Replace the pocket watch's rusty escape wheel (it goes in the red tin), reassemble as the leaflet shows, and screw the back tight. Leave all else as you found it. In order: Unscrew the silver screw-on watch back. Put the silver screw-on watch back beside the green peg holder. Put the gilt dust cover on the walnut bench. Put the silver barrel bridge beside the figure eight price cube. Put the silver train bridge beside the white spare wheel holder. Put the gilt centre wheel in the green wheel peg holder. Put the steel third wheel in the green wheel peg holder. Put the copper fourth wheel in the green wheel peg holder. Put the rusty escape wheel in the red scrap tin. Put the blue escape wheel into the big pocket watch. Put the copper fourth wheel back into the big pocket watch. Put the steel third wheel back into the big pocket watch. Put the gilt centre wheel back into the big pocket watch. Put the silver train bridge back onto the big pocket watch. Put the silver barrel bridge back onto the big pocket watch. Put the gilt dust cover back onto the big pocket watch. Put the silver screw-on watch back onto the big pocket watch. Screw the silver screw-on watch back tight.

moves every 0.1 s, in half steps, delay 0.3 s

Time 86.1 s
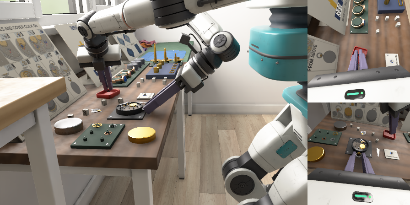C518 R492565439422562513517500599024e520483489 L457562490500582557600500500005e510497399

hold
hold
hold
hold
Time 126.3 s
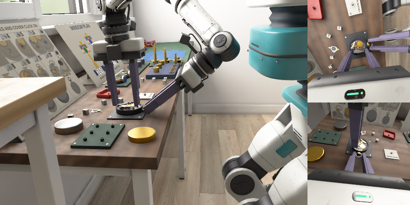C518 R492565439422562513517500599024e520483489 L478560437504600502597497476052e509478370

hold
hold
hold
hold
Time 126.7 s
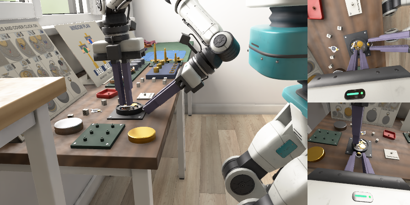C518 R492565439422562513517500599024e520483489 L478560437504600502597497476009e509478370

L500508500
L501514503
L501510503
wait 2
L499508497
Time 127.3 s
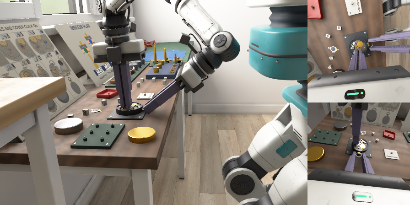C518 R492565439422562513517500599024e520483489 L478561437504600502597496476004e509479370

L502512494
L502514494
L502518497
L500522500
L501526503
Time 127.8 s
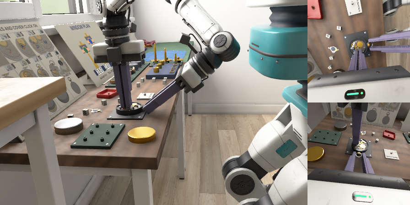C518 R492565439422562513517500599024e520483489 L478561437504600502597497475004e509479369

hold
hold
hold
L501514503
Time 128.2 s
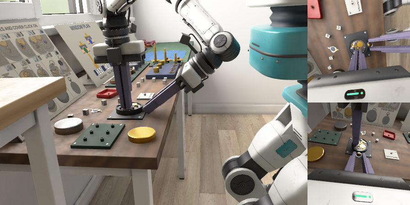C518 R492565439422561513517500599024e520483489 L478562436504600502597497476004e509479370

L501502503e499490504
L501494503e501490498
L498488503e501494498
L492476504500504500500
L483468510500510500540
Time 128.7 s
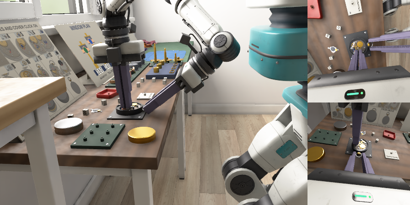C518 R492565439422561513517500599024e520483489 L478562437504600501597496476004e509478370

L461474522501520503540
L442490533499530504540
L434500537499534504540
L434502537499536504536
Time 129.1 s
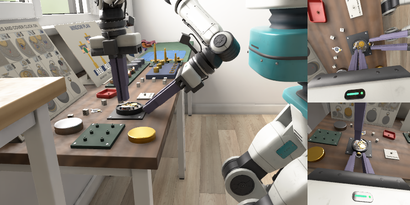C518 R492565439422562513517500599024e520483489 L475556439504600502595497470004e508476372

L440508535499532504500
L451518530499526504500
L465530520499518504500
L478538511499512504500
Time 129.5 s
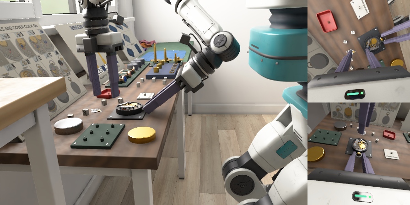C518 R492565439422562513517500599024e520483489 L461556447502600501585499447056e507479387

L489534505
L494524501
L497514501
hold
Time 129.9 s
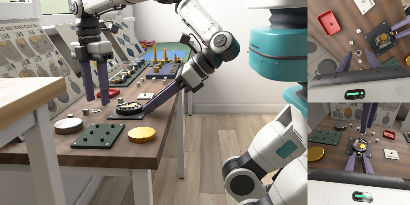C518 R492565439422562513517500599024e520483489 L455562451501600500578500437056e509484399

hold
hold
hold
hold
hold
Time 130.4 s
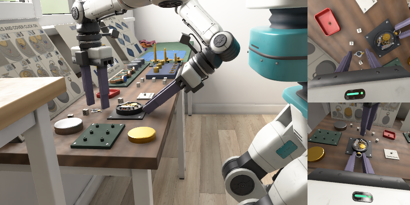C518 R492565439422562513517500599024e520483489 L455565451500600500578500437056e509486400

L498508499
L498516499
L500518500
L500512500
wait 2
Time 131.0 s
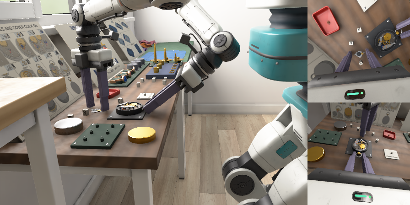C518 R492565439422562513517500599024e520483489 L454567451500600500578500437056e509487400

L500504500500500500482
hold
hold
hold
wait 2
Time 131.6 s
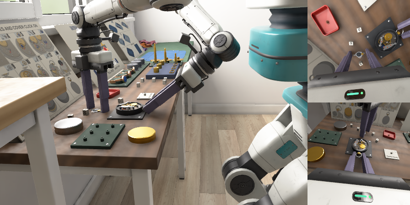C518 R492565439422562513517500599024e520483489 L454568451500600500578500437056e509488401

L500504500500500500500
hold
hold
hold
L500486500500500500504
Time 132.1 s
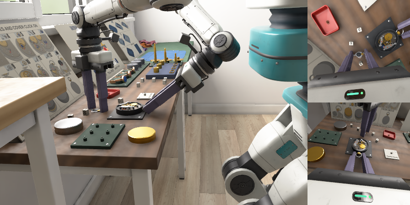C518 R492565439422562513517500599024e520483489 L454568451500600500578500437045e509488401

L503466499
L508448498500504500500
L521444495498508499500
L550458490499518497500
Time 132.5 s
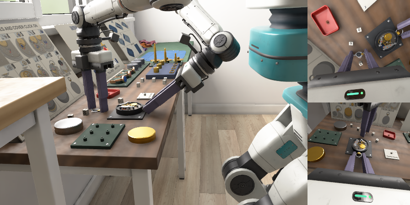C518 R492565439422562513517500599024e520483489 L454567451500600500578500437045e509487401

L581476484499528494500
L596490480499534494500
L596498480497536493500
L582508483498530492500e504490459
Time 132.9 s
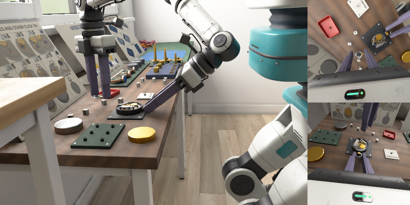C518 R492565439422562513517500599024e520483489 L460556450500600499573500431045e508480392

L561516488500522493500
L535520495501512496500
L514522497
L503514499498502499500
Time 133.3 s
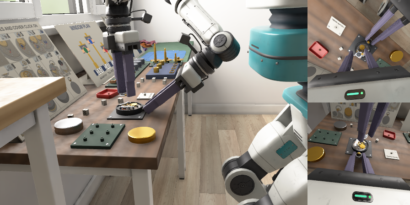C518 R492565439422562513517500599024e520483489 L479556445503600498554497416045e508476379

L500506500
hold
hold
hold
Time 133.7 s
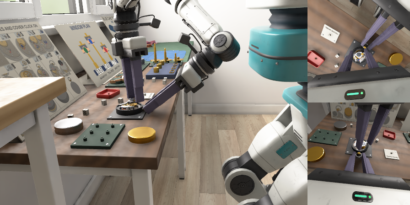C518 R492565439422562513517500599024e520483489 L484559444504600498549496413045e508478377

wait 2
L500504500503500499500
L498508499507500497500
L498508499
L500506500503500499500
L500506500502500501500
